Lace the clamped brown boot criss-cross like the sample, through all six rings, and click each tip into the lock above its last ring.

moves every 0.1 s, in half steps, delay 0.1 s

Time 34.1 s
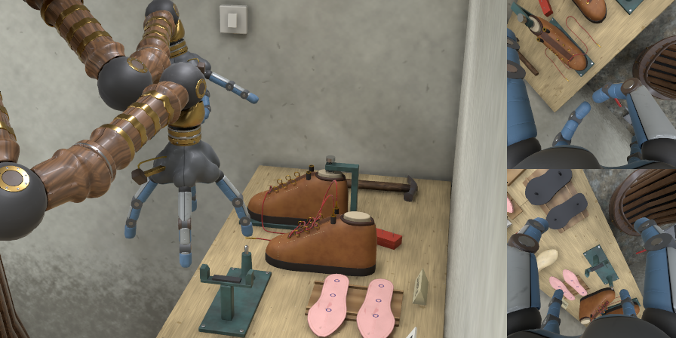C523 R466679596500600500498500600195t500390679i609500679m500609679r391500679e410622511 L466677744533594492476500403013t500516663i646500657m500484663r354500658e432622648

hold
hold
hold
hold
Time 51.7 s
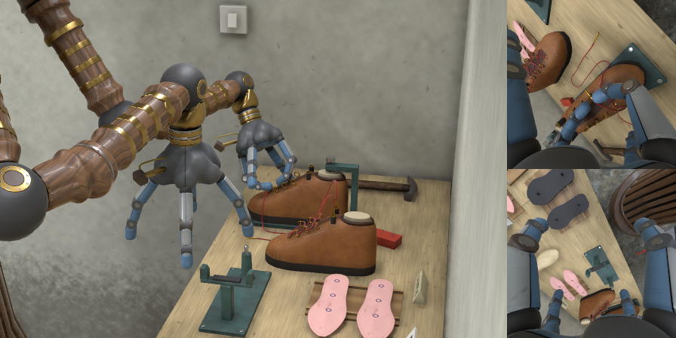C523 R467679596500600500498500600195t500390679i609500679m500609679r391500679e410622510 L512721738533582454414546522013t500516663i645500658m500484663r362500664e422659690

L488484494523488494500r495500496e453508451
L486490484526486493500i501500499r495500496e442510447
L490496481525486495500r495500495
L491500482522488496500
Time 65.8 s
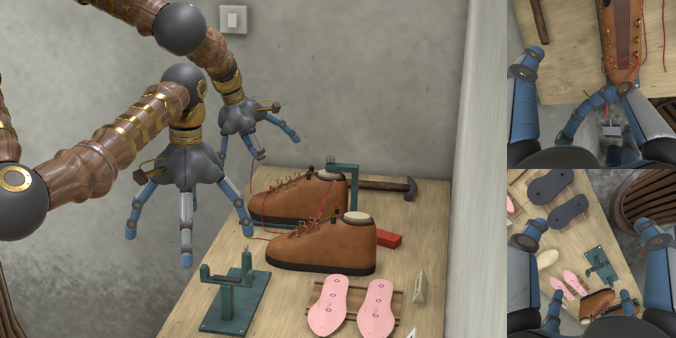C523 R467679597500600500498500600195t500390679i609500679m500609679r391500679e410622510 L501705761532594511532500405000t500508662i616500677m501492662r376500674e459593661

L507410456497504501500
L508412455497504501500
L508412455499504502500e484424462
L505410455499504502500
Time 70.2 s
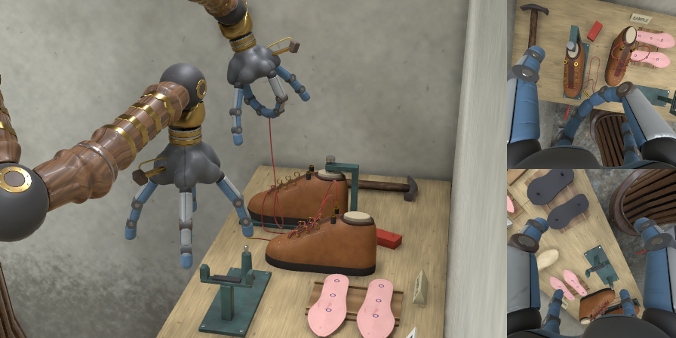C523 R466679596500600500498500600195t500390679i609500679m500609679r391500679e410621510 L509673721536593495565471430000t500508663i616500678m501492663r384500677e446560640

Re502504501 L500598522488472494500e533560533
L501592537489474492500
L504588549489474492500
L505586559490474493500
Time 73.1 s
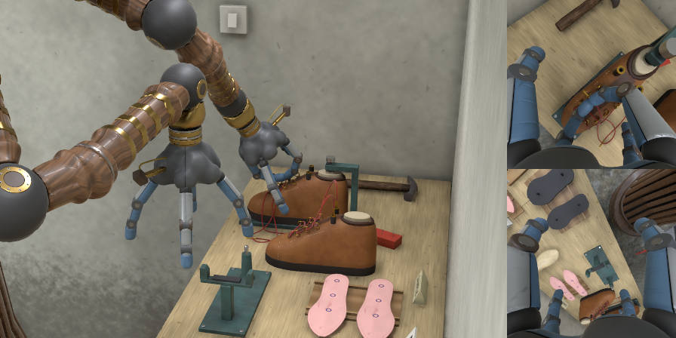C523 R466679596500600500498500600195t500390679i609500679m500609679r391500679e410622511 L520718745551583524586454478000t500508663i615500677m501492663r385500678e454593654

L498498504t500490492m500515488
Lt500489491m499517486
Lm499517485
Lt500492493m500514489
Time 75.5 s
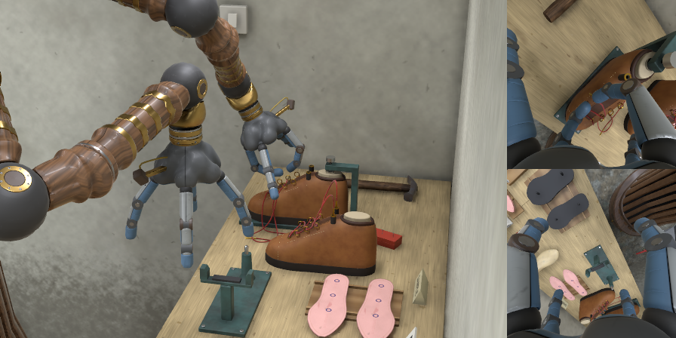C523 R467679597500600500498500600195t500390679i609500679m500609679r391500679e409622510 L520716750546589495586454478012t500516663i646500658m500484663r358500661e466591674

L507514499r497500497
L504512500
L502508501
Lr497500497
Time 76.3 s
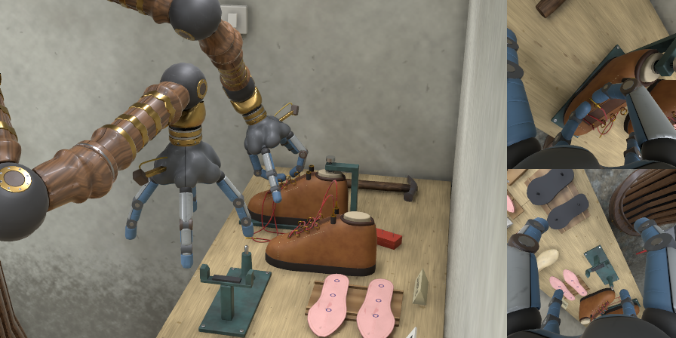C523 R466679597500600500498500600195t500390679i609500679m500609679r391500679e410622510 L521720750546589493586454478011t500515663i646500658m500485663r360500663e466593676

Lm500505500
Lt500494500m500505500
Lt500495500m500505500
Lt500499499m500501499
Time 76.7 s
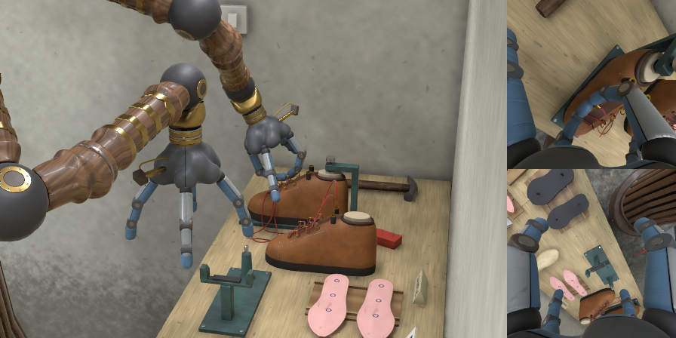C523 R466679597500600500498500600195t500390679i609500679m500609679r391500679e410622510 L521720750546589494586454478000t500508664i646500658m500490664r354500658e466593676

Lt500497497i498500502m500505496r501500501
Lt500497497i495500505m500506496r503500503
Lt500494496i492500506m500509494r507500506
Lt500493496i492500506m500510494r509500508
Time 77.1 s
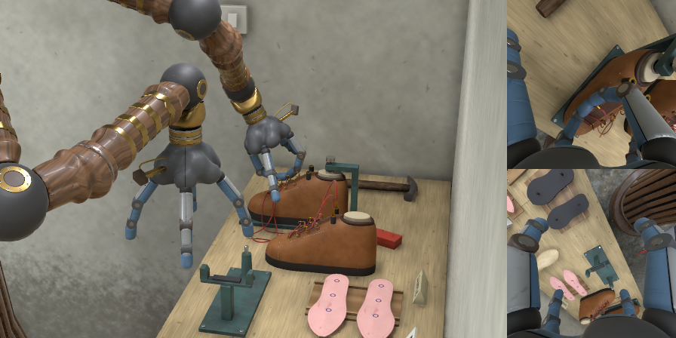C523 R466679596500600500498500600195t500390679i609500679m500609679r391500679e410622510 L521720750546589494586454478000t500508663i642500661m500491663r357500660e466593676

Lt500492494i492500506m500512491r508500507
L500498509t500487489i492500506m500519484r507500505
L501498516t500484486i492500505m500523479r506500504
L501496519i492500505m500524478r505500504
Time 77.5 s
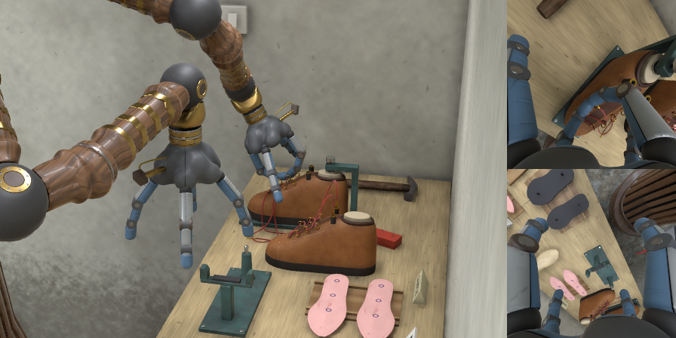C523 R466679596500600500498500600195t500390679i609500679m500609679r391500679e410622510 L522720751546589494586454478000t500507663i632500669m500491663r367500668e467593677

L501492519i492500505r508500505
L496482521504502502500t500484485i492500505
L491472522508506506500i491500505r504500503
L483462527513510509500r504500502
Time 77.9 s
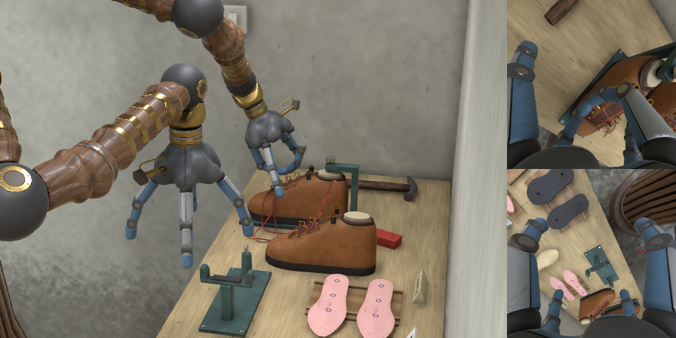C523 R467679597500600500498500600195t500390679i609500679m500609679r391500679e409622510 L521716756544590495587457475000t500507663i622500674m500491663r374500673e468592678

L479456532518514514500
L469458529519518515500i496500501r498500499
L457466527522522514500
L442476520521526511500e481514467
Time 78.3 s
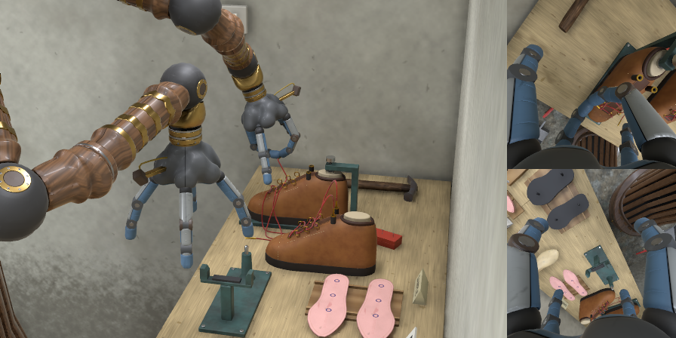C523 R466679597500600500498500600195t500390679i609500679m500609679r391500679e409622510 L514707762534594504585471457000t500507663i616500676m500491663r377500675e466591672

L432484514519528507500e477522466
L428494512517528507500
L428504512517530507500
L431524516514532507500
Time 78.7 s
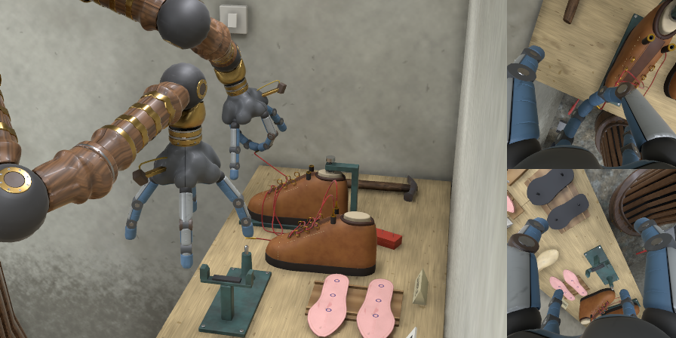C523 R466679596500600500498500600195t500390679i609500679m500609679r391500679e410622510 L499706765531595510574483435000t500507663i616500676m500491663r373500672e459598664

L433546521511532508500
L436562523509534509500
L440568525509534509500
L445572523507532508500
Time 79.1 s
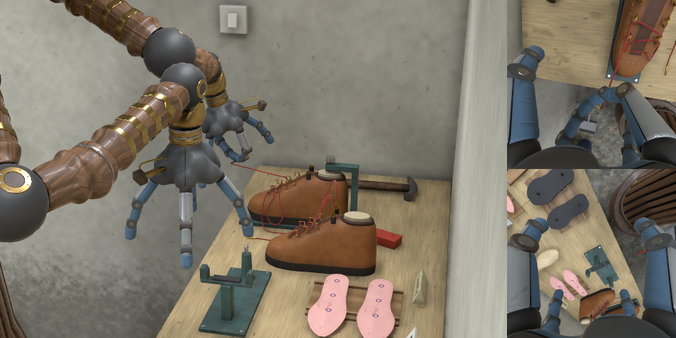C523 R467679597500600500498500600195t500390679i609500679m500609679r391500679e410622511 L485718769527596510555494417000t500507663i616500676m500491663r373500672e451616665

L455574517505530507500
L478578511505526507500
L505576507503520506500
L533560510501512503500e500524534
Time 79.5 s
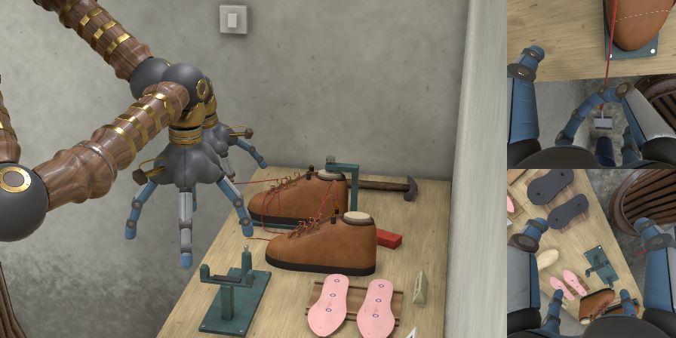C523 R466678596500600500498500600195t500390679i609500679m500609679r391500679e410622510 L480736772523597509538500407000t500507663i616500676m500491663r373500672e444631671

L551542515499506502500
L559530517
L561522518
L554514517
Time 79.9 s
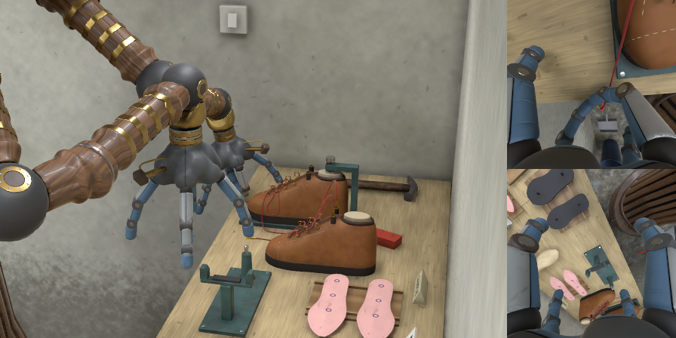C523 R467679597500600500498500600195t500390679i609500679m500609679r391500679e410622510 L493744775522597508535500406000t500507663i616500676m500491663r373500672e448633680

L546508515
L540506514
L532506512
L519502507501500498500
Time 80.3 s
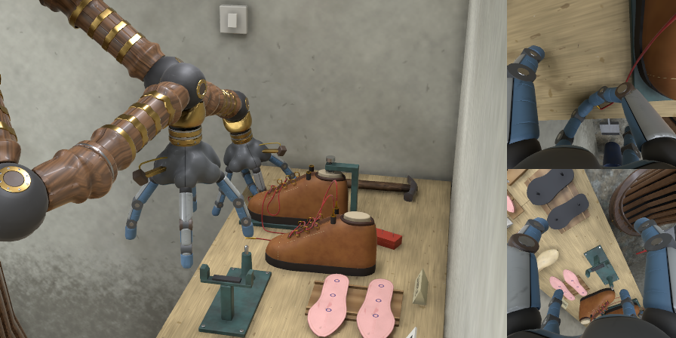C523 R466679597500600500498500600195t500390679i609500679m500609679r391500679e409622510 L502746778522597508535500406000t500507663i616500676m500491663r373500672e451632686

hold
hold
L497500501
Lt500488489m500519484
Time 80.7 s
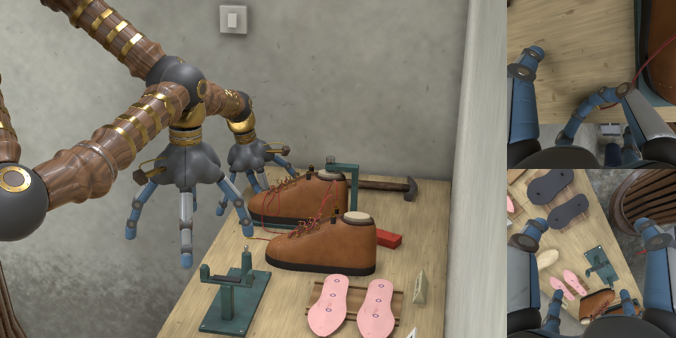C523 R466679596500600500498500600195t500390679i609500679m500609679r391500679e409622510 L503746778522597508535500406000t500507663i616500676m500491663r373500672e451632686

Lt500496497m500507495r499500500
Lt500501500m500499500
Lt500502500
Lt500505500i510500495m500495500r493500496
Lt500508499i520500489m500493499r488500491
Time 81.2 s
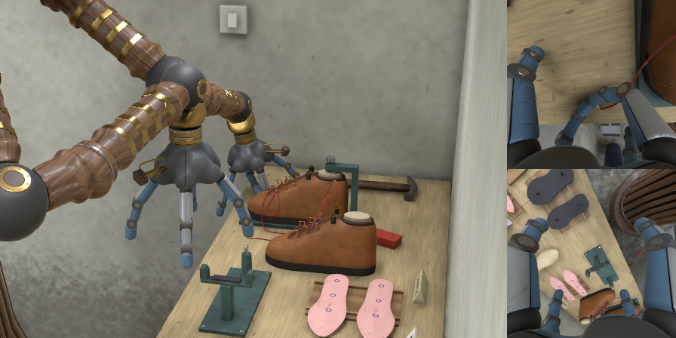C523 R467679597500600500498500600195t500390679i609500679m500609679r391500679e410622510 L503746778522597508535500406000t500509664i616500676m500490663r373500672e451632686

Lr487500490
Li519500488r488500490
Lt500501500i512500492r491500493
Li509500493
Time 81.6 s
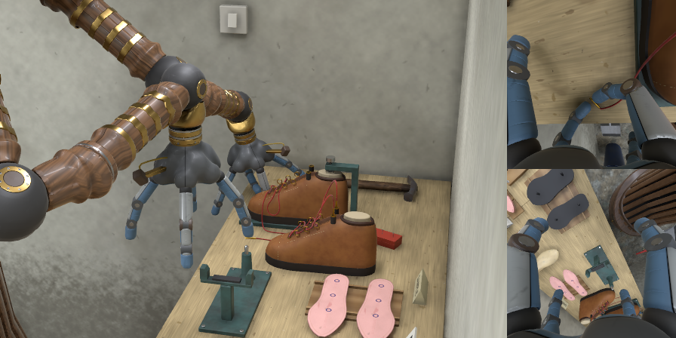C523 R466679597500600500498500600195t500390679i609500679m500609679r391500679e410622510 L503746778522597508535500406013t500516663i639500663m500484662r359500661e451632686

Li504500496r497500498
Li503500497
L497498501
L491494500501500498500
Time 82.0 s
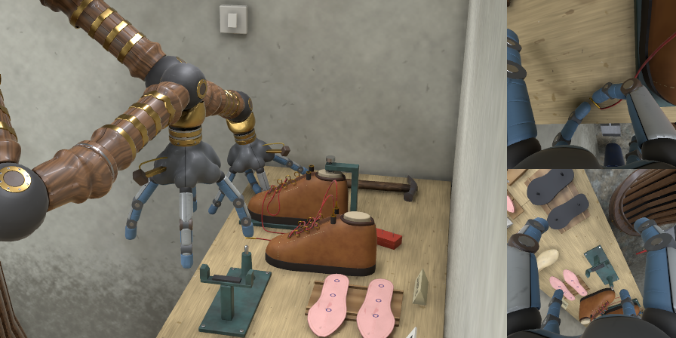C523 R466679597500600500498500600195t500390679i609500679m500609679r391500679e410622510 L503746778522597508535500406013t500516663i645500658m500484663r355500658e451632686

L486492497503500495500r499500499
L477496492504500488500
L472500490507500483500e473512466
L478500495
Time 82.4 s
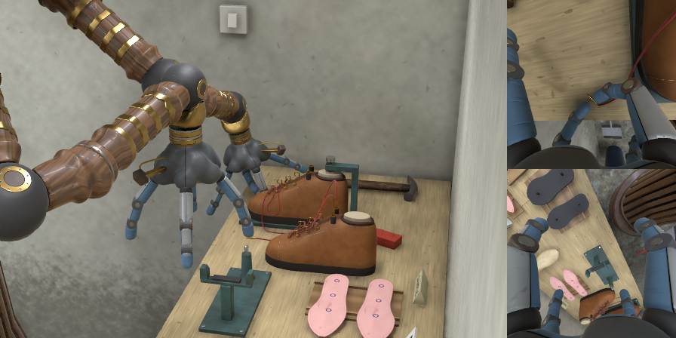C523 R467679597500600500498500600195t500390679i609500679m500609679r391500679e409622510 L500745777528595511535500406013t500516663i646500658m500484663r355500659e447634680

L491500500502500496500
hold
hold
hold
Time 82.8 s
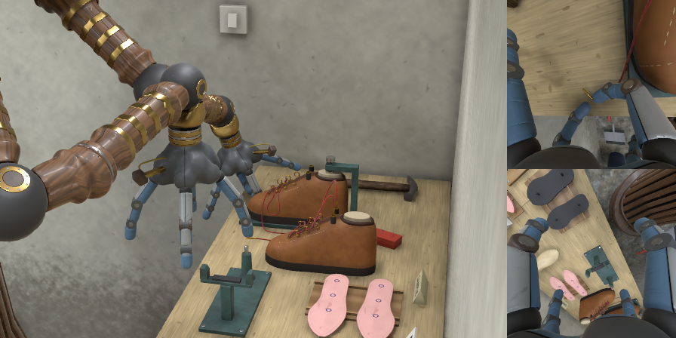C523 R466679597500600500498500600195t500390679i609500679m500609679r391500679e410622511 L498745777532594513535501406013t500516663i646500658m500484663r355500659e446635679

hold
hold
hold
hold
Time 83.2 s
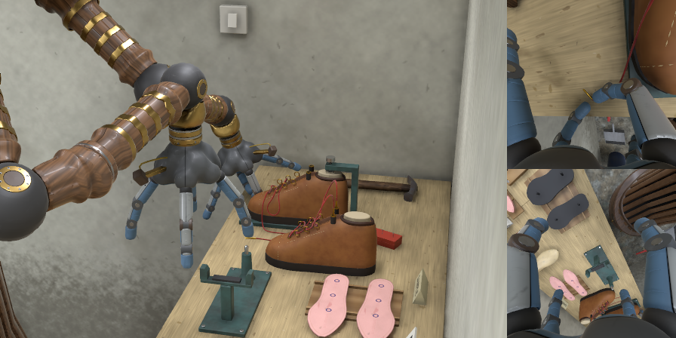C523 R466679596500600500498500600195t500390679i609500679m500609679r391500679e409622510 L498745777532594513535501406013t500516663i646500658m500484663r355500659e446635679

hold
hold
hold
hold
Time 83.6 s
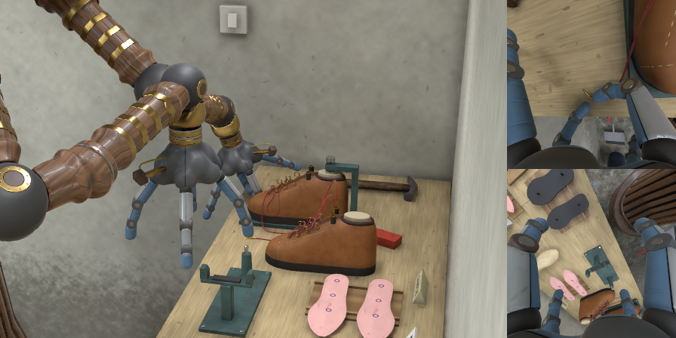C523 R467679597500600500498500600195t500390679i609500679m500609679r391500679e410622510 L498745777531594513535501406013t500516663i646500658m500484663r355500659e446635679

hold
L500502504498502499500
L501506507
L502510505
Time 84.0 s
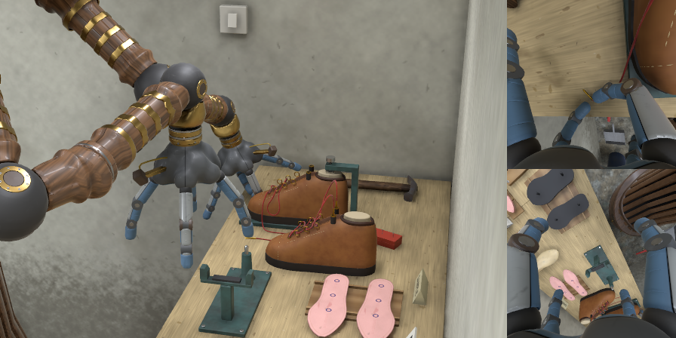C523 R466679596500600500498500600195t500390679i609500679m500609679r391500679e410622510 L498745777532594512535500406013t500516663i646500658m500484663r355500659e446635680

L499508502
L497504501
hold
Lm500500501
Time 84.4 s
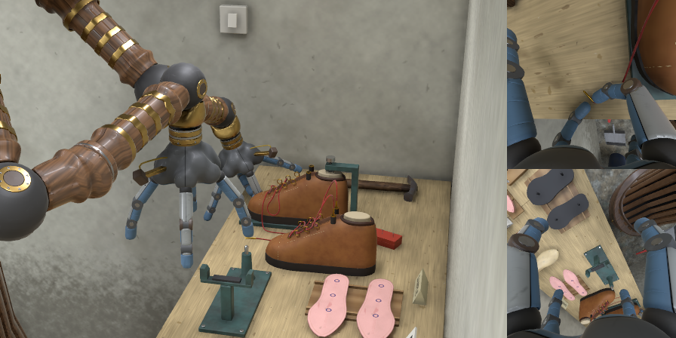C523 R466679596500600500498500600195t500390679i609500679m500609679r391500679e410622510 L499747777532594512535500406012t500516662i646500658m500484662r355500659e446636680

hold
Lt500501501
hold
Lm499500501
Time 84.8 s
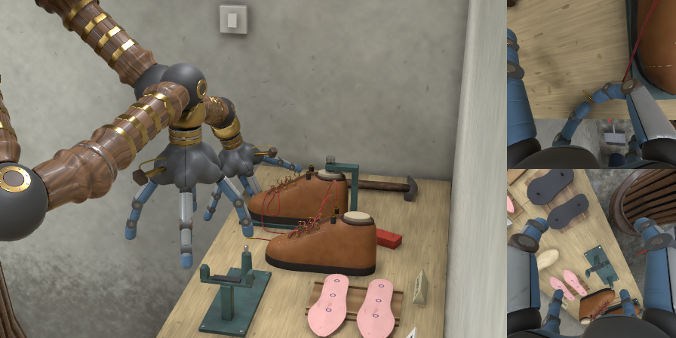C523 R466679596500600500498500600195t500390679i609500679m500609679r391500679e410622511 L499747777532594512535500406012t500516662i646500658m500484662r355500659e446636680

hold
hold
Lt500501501
Lm499500501
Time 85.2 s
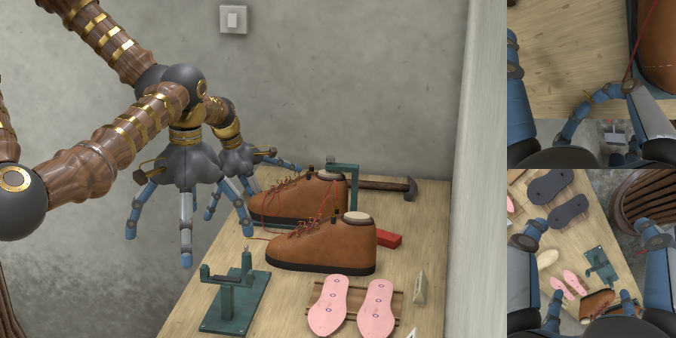C523 R466679597500600500498500600195t500390679i609500679m500609679r391500679e410622511 L499747777532594512535500406012t500516662i646500658m500485663r355500659e446636680

Lt500496501m499505501
Lm500505500
Lt500495500m500505500
Lt500495500m500505500
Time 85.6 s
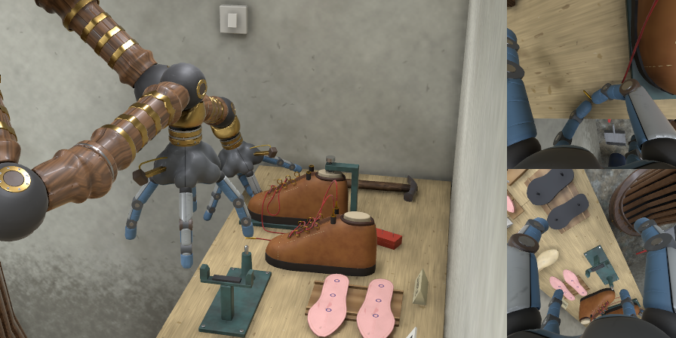C523 R466679596500600500498500600195t500390679i609500679m500609679r391500679e410622511 L499746777532594512535500406004t500512663i646500658m500489663r355500659e446636680

Lt500496500m500505500
Lt500496501
Lt500499499i499500501m499502498r499500499
Lt500497497i494500505m499506495r502500502
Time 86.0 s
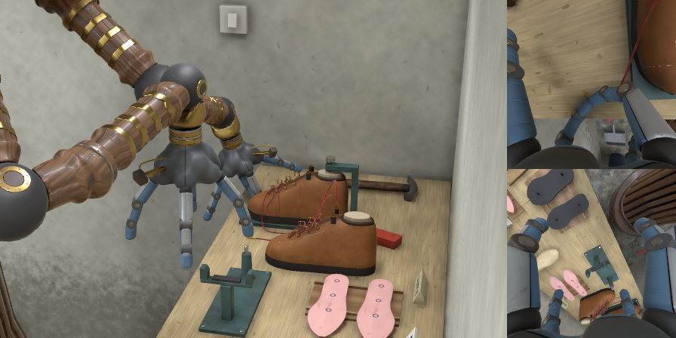C523 R466679596500600500498500600195t500390679i609500679m500609679r391500679e410622511 L499746777532594512535500406000t500508663i646500658m501492663r355500659e446635680

Lt500495495i492500506m499509493r507500505
Lt500495496i492500506r509500508
Li492500506r509500507
Li492500506r506500504
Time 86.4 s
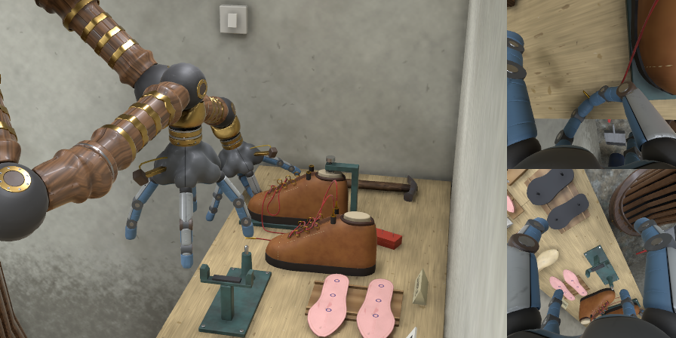C523 R467679597500600500498500600195t500390679i609500679m500609679r391500679e410622511 L499747777532594512535500406000t500509662i638500664m501492662r364500666e446636680

Li492500505r505500503
Li492500505r506500504
Li492500505r507500504
L497486501500502500500t500492493i492500504m499514489
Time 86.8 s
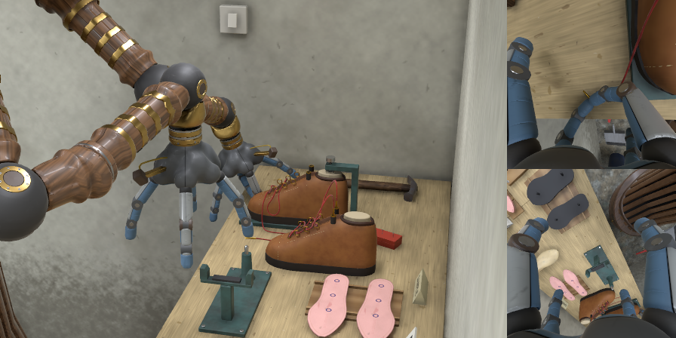C523 R466679596500600500498500600195t500390679i609500679m500609679r391500679e410622511 L499747777532594512535500406000t500509662i628500670m501492662r371500671e446636680

L497458501500504500500t500490492i492500504m500516487
L503430499500508500500t500491493i492500504m500515488r504500502
L508414497500514500500t500492494m500513489r504500502
L513406496500518500500t500491493i495500503m500515488r504500502
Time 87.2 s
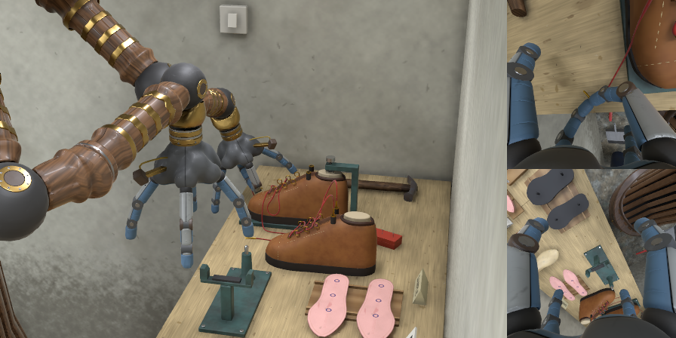C523 R467679597500600500498500600195t500390679i609500679m500609679r391500679e409622510 L499735777533594510530500405000t500508662i619500675m500492663r377500674e447632676

L513404496500520500500t500490492m500517486r504500502e519468490
L516402495499520502500m499517485
L518402496501520503500m499518485r503500501
L521404495502522501500
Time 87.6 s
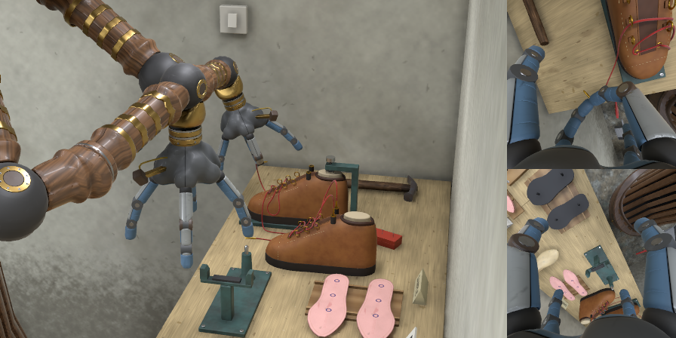C523 R466679596500600500498500600195t500390679i609500679m500609679r391500679e410622510 L503714775533594506515501401000t500508662i615500677m500492663r381500676e450625673

L523404494500524500500
L526404493499526502500t500489491r502500501e526468507
L527404492501526503500e528462508
L530404491502526501500e527464509
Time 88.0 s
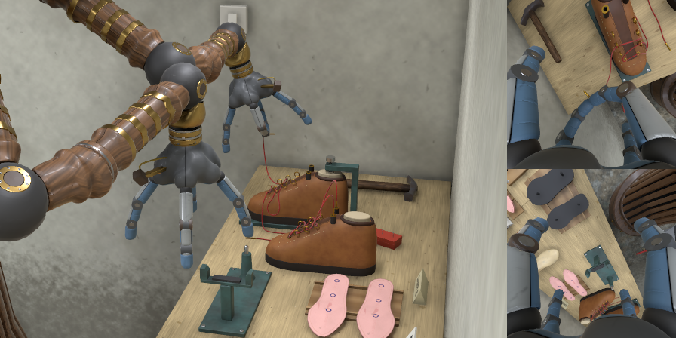C523 R466679596500600500498500600195t500390679i609500679m500609679r391500679e410622510 L509692773533594501496502400000t500508663i615500677m500492663r384500677e455618674

L530406491500526500500e528464512
L529406492500526500500e527464517
L529404492500526500500e526462516
L527406492499526502500e527460518
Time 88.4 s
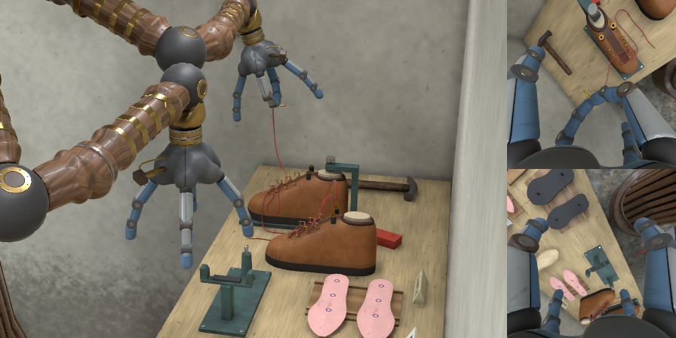C523 R467679596500600500498500600195t500390679i609500679m500609679r391500679e410622510 L516671770532595495476503403000t500508663i615500677m500492663r385500677e460610676

L530408491499526502500e527458518
L530406491500526500500e529446518
L527406492502524501500e536408510
L527410492502524501500e535384502
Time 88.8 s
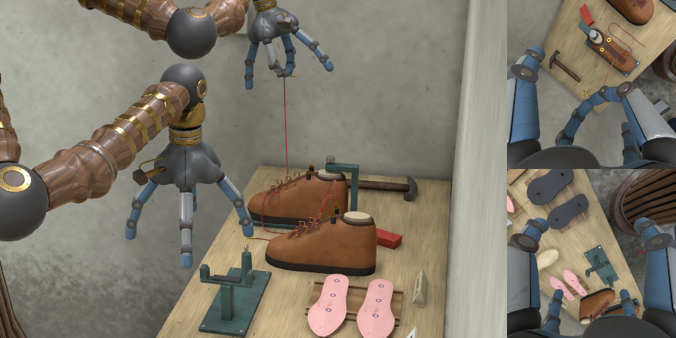C523 R467679597500600500498500600195t500390679i609500679m500609679r391500679e409622510 L522650767530595490457504410000t500508663i615500677m500492663r385500677e467596678

L522414493500524500500e529382506
L513426496500524500500e521396511
L506440501502522501500e512420511
L501462503501516503500e509450514
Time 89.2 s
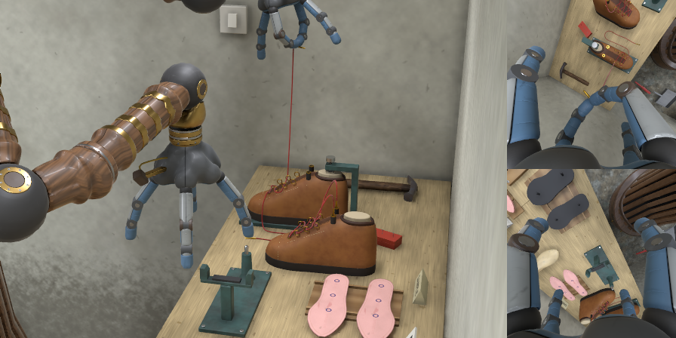C523 R466679596500600500498500600195t500390679i609500679m500609679r391500679e409622510 L527632765527595485441504419000t500508663i615500677m500492663r385500677e471573679

Le503480506
L496500503t500491493m499516486
Lt500494496i499500500m499511491r501500500
Lt500496497m499509492
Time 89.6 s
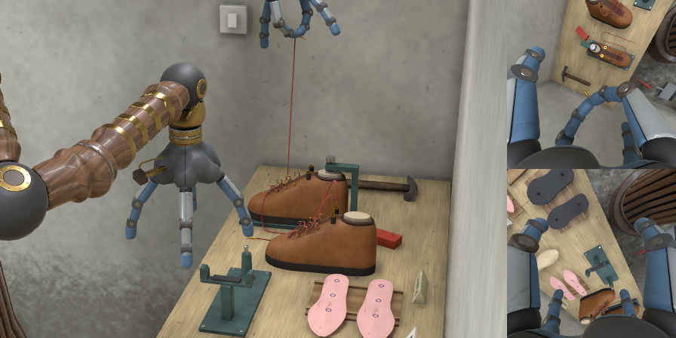C523 R467679597500600500498500600195t500390679i609500679m500609679r391500679e409621510 L527629766525596484437504423000t500508663i615500677m500492663r385500677e472570680

hold
Lt500495497i501500500m500509494r499500500
hold
L496500503
